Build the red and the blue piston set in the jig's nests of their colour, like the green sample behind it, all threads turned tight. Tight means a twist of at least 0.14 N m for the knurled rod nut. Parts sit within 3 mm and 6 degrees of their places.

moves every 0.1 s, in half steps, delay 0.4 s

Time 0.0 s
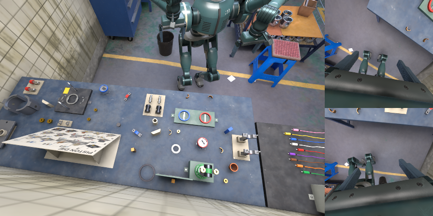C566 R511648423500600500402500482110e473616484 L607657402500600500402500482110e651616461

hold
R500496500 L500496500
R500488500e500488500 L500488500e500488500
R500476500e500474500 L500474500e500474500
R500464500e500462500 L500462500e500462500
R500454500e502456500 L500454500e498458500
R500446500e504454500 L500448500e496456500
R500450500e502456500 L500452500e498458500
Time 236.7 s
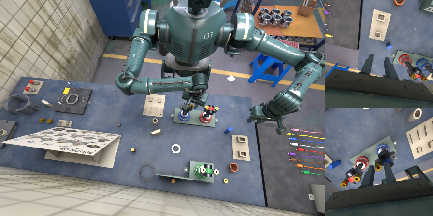C566 R535677330500600500405500532028e461631337 L604668305500600500401500512032e657629357

R500502500500384500500
R500500500498384500500
R500500500500384500500
R500500500500382500500
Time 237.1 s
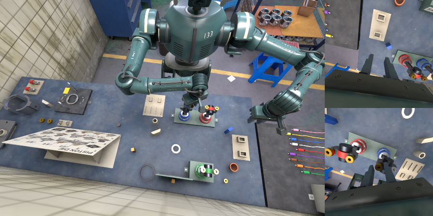C566 R535677330501600501413501450028e461630337 L604668305500600500401500512032e657628357

R500500500500382500500
R500500500500384498500
R500500500500384498500
R500500500500384500500
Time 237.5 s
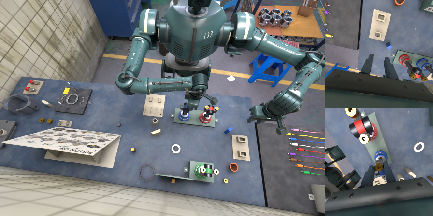C566 R535677330500600501490501400028e461631337 L604668305500600500401500512032e657628357

R500500500498382500500
R500500500498382500500
R500500500500384500500
R500500500500384500500
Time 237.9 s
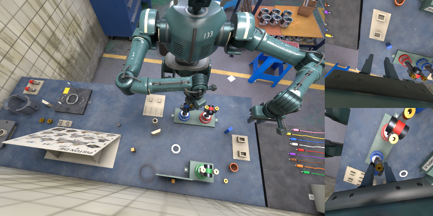C566 R535677330501600501560500420028e461631337 L604668305500600500401500512032e657628357

R500500500500384500500
R500500500500384498500
R500500500500382498500
R500500500500382500500
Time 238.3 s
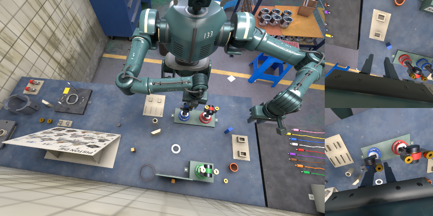C566 R535677330500600500600500492028e461631337 L604668305500600500401500512032e657628357

R500500500500408500488
R500500500500454500500
hold
hold
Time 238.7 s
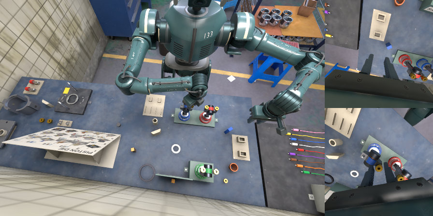C566 R535677330501600500572499569028e461631337 L604668305500600500401500512032e657628357

R500500500500526500500e498492498
R500500500500570500496
R500500500500604500500
R500500500500616500500
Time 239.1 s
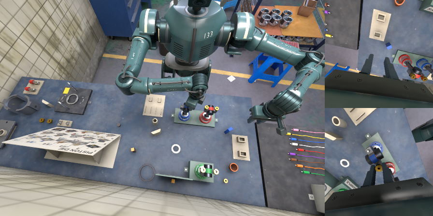C566 R535677330501600500547499588019e461631337 L604668305500600500401500512032e657628357

R500500500500616500500
R500500500500616502500
R500500500502618502500e502496500
R500500500500618500500
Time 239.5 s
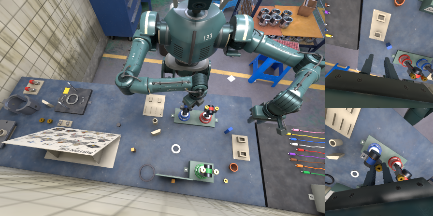C566 R535677330501600500586499552019e460630337 L604668305500600500401500512032e656630356

R500500500500616500500
R500500500500616500500
R500500500502618502500e500500500
R498500500502618502500
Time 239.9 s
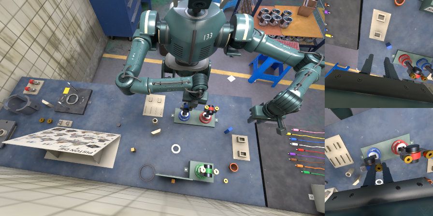C566 R535677330501600501595499470019e461630337 L604668305500600500401500512032e656630356

R498500500500616500500
R500500500500616500500e500500500
R500500500500616502500
R500500500500618502500
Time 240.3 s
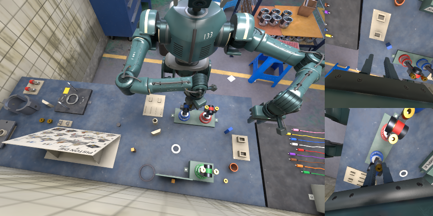C566 R535677330501600500541500409019e461631337 L604668305500600500401500512032e657629357

R500500500500618500500e500500500
R500500500500616500500
R500500500500616500500
R500500500500618500500e498500500
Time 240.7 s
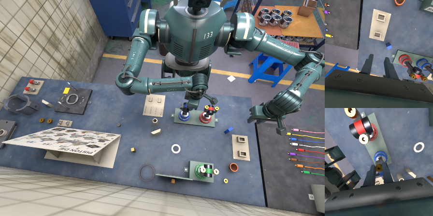C566 R535677330500600500459500409019e461631337 L604668305500600500401500512032e657629357

R498500500500618500500
R498500500500616500500
R500500500502616500500e500502500
R500500500502616500500
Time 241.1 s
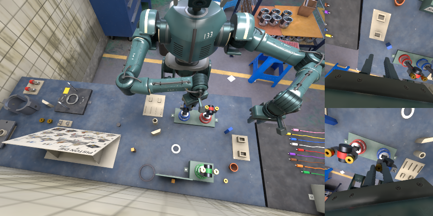C566 R535677330501600500402501480019e461631337 L604668305500600500401500512032e657629357

R500500502500616500500
R500500502500618502500e500500500
R500500500500592502500
R500500500502546500500
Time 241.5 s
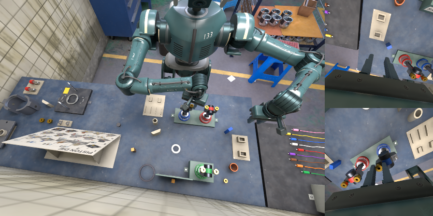C566 R535677330501600500414501551019e461632337 L604668305500600500401500512032e657629357

hold
R500500500500502500500
hold
hold
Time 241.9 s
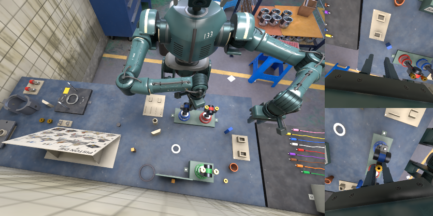C566 R535677330501600500470500595019e461632337 L604668305500600500401500512032e657629357

R500500500500500500510
R500500500500500500509
hold
hold
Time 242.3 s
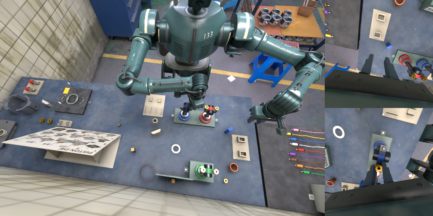C566 R535677330501600500471500596019e461632337 L604668305500600500401500512032e657629357

R500500500500482500500
R500500500500438500500
R500500500500402500500
R500500500500386500500
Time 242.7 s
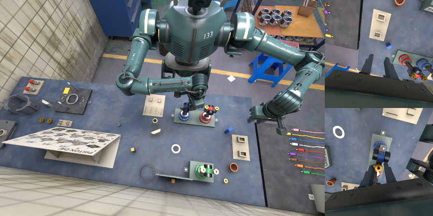C566 R535677330501600500471500596028e461632337 L604668305500600500401500512032e657629357

R500500500500384500500
R500500500500384500500
R500500500500382500500
R500500500500382500500e498494500
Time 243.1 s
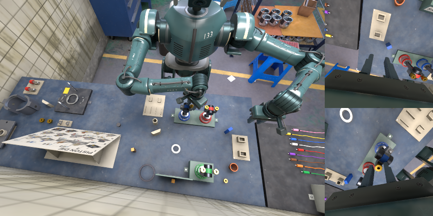C566 R535677330500600500429500571028e461632337 L604668305500600500401500512032e657629357

R500500500500384500500
R500500500500384500500
R500500500500384500500
R500498500500384500500
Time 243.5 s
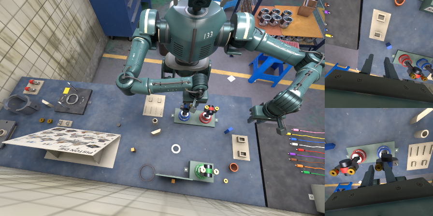C566 R535677330500600500400500494028e461632337 L604668305500600500401500512032e657629357

R500498500500382500500
R500500500500382500500
R500500500500384500500
R500500500500384500500e498494500
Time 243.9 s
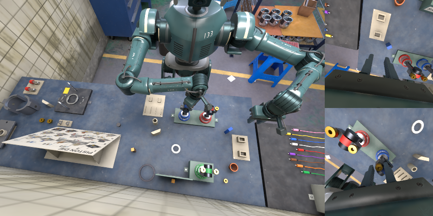C566 R535677330500600500438500421028e461631337 L604668305500600500401500512032e657628357

R500500500500382500500
R500500500500382500500
R500500500500384498500
R500500500500384498500
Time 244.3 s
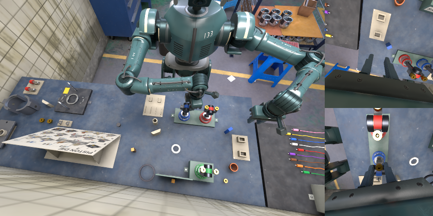C566 R535677330500600500518500402028e461631337 L604668305500600500401500512032e657628357

R500500500500384500500
R500500500500384500500
R500500500500382500500
R500500500500382500500
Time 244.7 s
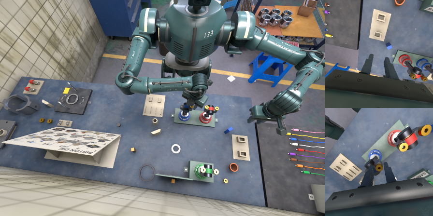C566 R535677330501600500591499458028e460630337 L604668305500600500401500512032e657628357

R500500500500384500500
R500498500500384498500
R500498500500400498488
R500500500500444500500
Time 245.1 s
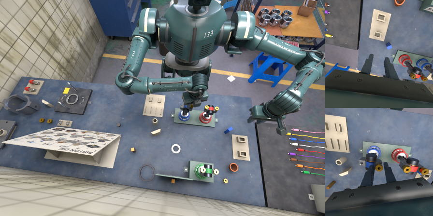C566 R535677330501600501595499530028e461630337 L604668305500600500401500512032e657628357

R500500500500482500500
hold
R500500500500518500500
R500500500500562500496e500494498
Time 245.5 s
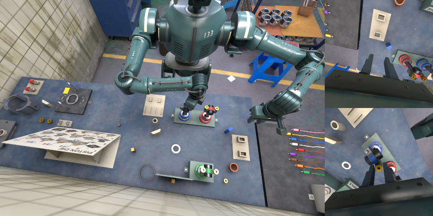C566 R535677330501600501549499587020e461630337 L604668305500600500401500512032e657628357

R500500500500598500500
R500500500500614500500
R500500500500618502500
R500502500500618502500
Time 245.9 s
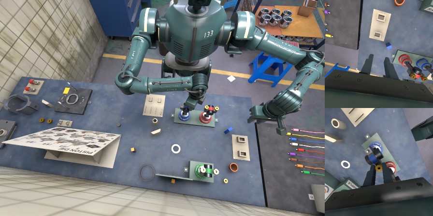C566 R535677330501600500563499578019e461629337 L604668305500600500401500512032e657628357

R500502500500616500500
R498502500500616500500e498496502
R498502500500616500500
R500502500500618502500
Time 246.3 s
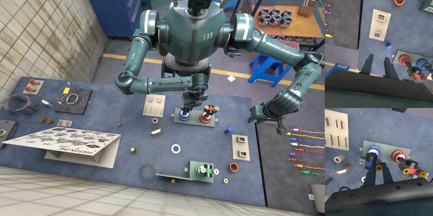C566 R535677330501600500600499506019e461630337 L604668305500600500401500512032e657629357

R500502500502618502500
R500502500502618500500e500502500
R498502500500616500500
R498502500500616500500
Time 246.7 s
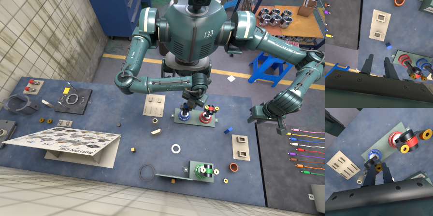C566 R535677330501600500578499437019e460629337 L604668305500600500401500512032e657627357

R498502500502616502500e500502500
R500502500502618502500
R500502502502618500500
R500502502500616500500e498502500
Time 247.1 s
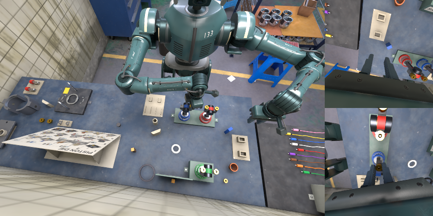C566 R535677330501600500494500400019e461631337 L604668305500600500401500512032e657628357

R498502500500616500500
R498502500502618500500
R498502500502618500500e500502500
R500502502502616502500
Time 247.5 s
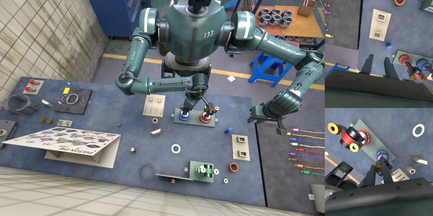C566 R535677330501600500428501431019e461631337 L604668305500600500401500512032e657628357

R500502502500616502500
R500502500500616502500
R498502500500618500500e498500500
R500502500500618500500
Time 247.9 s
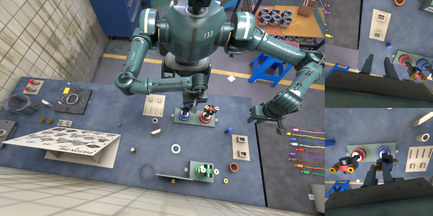C566 R535677330501600500400501508019e460631337 L604668305500600500401500512032e657628357

R500502500500600500500
R500502500500556500500
hold
hold
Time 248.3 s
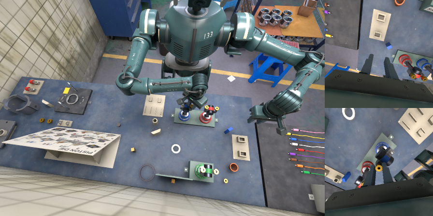C566 R535677330501600500440501580019e461632337 L604668305500600500401500512032e657629357

R500500500500500500510
R500500500500500500509
hold
hold
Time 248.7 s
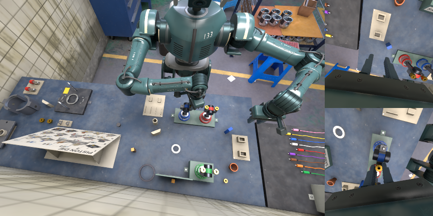C566 R535677330501600500472500596019e461632337 L604668305500600500401500512032e657629357

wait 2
R500500500500496500500
R500500500500462500500
R500500500500416500500
R500500500500390500500
R500500500500384500500e500494500
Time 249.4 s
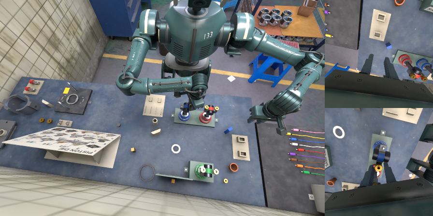C566 R535677330501600500471500596028e461632337 L604668305500600500401500512032e657629357

R500500500500384500500
R500500500500384500500
R500502500500384500500
R500500500500382500500
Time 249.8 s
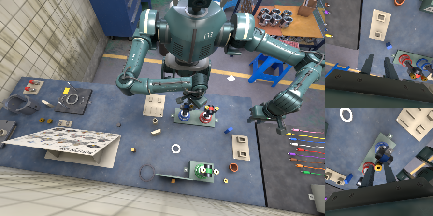C566 R535677330501600500429500571028e461632337 L604668305500600500401500512032e657629357

R500500500500382500500
R500500500500384500500e500490500
R500500500500384500500
R500498500500384498500
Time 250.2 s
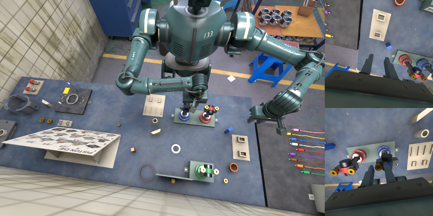C566 R535677330501600500400501494028e461631337 L604668305500600500401500512032e657628357

R500500500500384498500
R500500500498382500500
R500500500498382500500
R500500500500384500500
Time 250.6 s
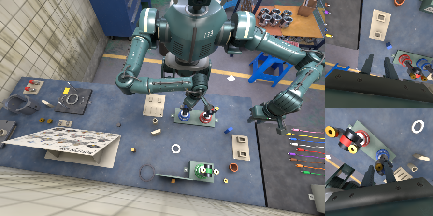C566 R535677330500600501438501421028e461630337 L604668305500600500401500512032e657628357

R500500500500384500500
R500500500500382500500
R500498500500382500500
R500498500500384500500
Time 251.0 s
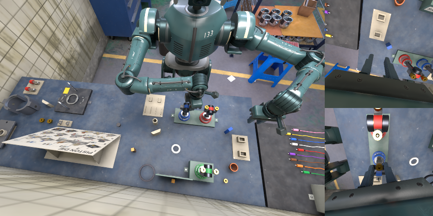C566 R535677330501600500518500402028e461630337 L604668305500600500401500512032e657628357

R500500500500384498500
R500500500500384498500
R500500498500384500500
R500500500500382500500
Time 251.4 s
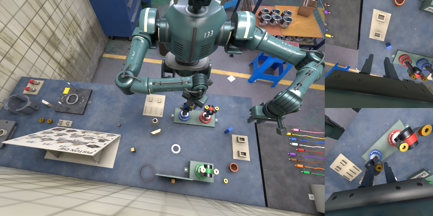C566 R535677330500600501586500448028e461630337 L604668305500600500401500512032e657628357

R500500500500382500500
R500500500500386498472
R500500500500422498500
R500500500500466500500
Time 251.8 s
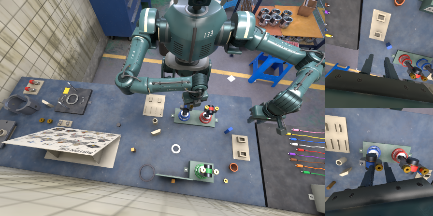C566 R535677330501600501596499529028e461630337 L604668305500600500401500512032e657628357

hold
hold
hold
R500500500500544500500
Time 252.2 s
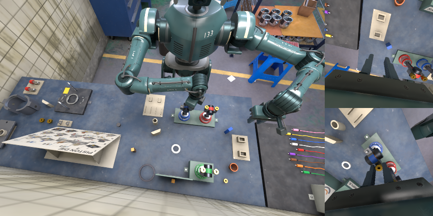C566 R535677330501600501548499588019e461630337 L604668305500600500401500512032e657628357

R500500500500588500500
R500500500500608500500
R500500500500608500500
R500500500500608502500
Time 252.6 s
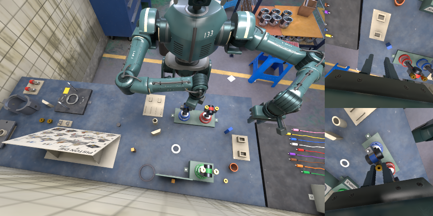C566 R535677330501600501547499588019e461630337 L604668305500600500401500512032e657628357

R500500500500608502500e502500500
R500500500500608502500
R498500500500610500500
R498500500500610500500e500500500
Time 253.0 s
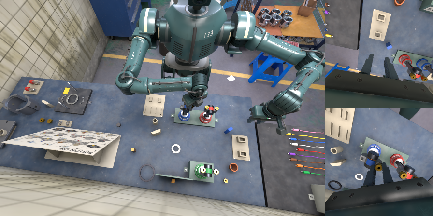C566 R535677330501600500596499528019e461632337 L604668305500600500401500512032e657628357

R500500500500608502500
R500500500502608502500
R500500500502608500500
R498500500502610500500
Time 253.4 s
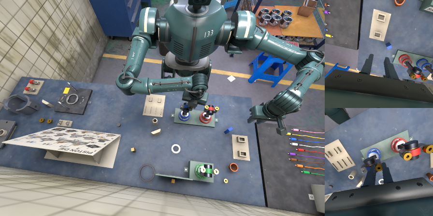C566 R535677330501600500588499452019e460632337 L604668305500600500401500512032e657627357

R500500500500608502500e502504500
R500500502502608502500
R500500502502608500500
R498500500500610500500e500502500
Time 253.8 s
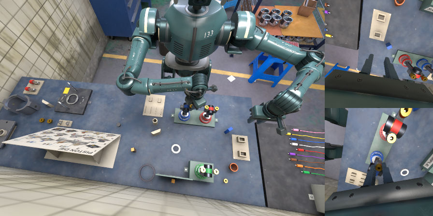C566 R535677330501600500537500407019e461633337 L604668305500600500401500512032e657627357

R500500500500610500500
R500500500500486500500
hold
hold
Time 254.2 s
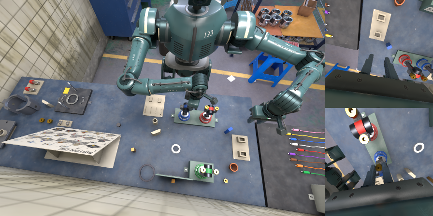C566 R535677330501600500461500408019e461634337 L604668305500600500401500512032e657627357

hold
hold
R500500500500510500500
R500500500500520500500
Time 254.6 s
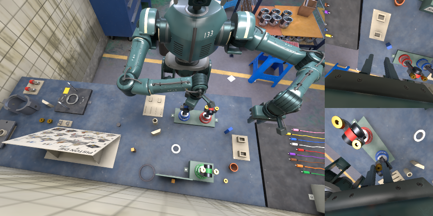C566 R535677330501600500448501415019e461634337 L604668305500600500401500512032e657628357

R500500500500526500500
R500500500500524500500
R500500500500516500500
hold
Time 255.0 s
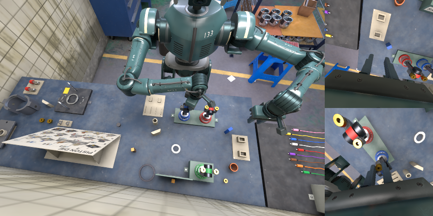C566 R535677330501600500446501416019e461634337 L604668305500600500401500512032e657628357

hold
R500500502500492500500
R500500502500484500513
R500500500500486500500
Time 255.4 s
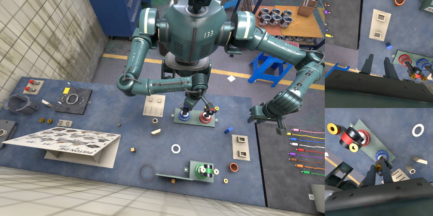C566 R535677330501600500435500424019e461634337 L604668305500600500401500512032e657628357

hold
hold
R500496500
R500480500
